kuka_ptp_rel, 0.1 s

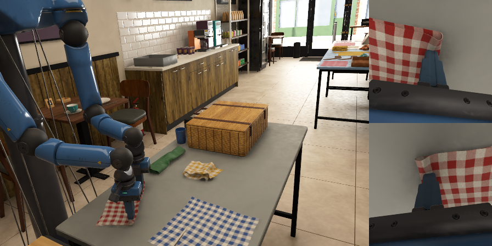R joints -20 19 67 0 -86 -97, 517 -57 814, 0 0 -100, -89 -45 0, 0. L joints -17 2 89 0 -91 -46, 434 105 814, 1 -1 -100, 89 46 0, 0. Torso joints 764. Base. Camera 1139 -663 1451, -49 80 -34, 87 49 -7

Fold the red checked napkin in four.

R: PTP_REL {A1 -0.08, A2 1.82, A3 -2.82, A4 0.09, A5 0.95, A6 -1.88}
L: PTP_REL {A1 0.22, A2 0.35, A3 -0.42, A4 -0.01, A5 0.06, A6 1.73}
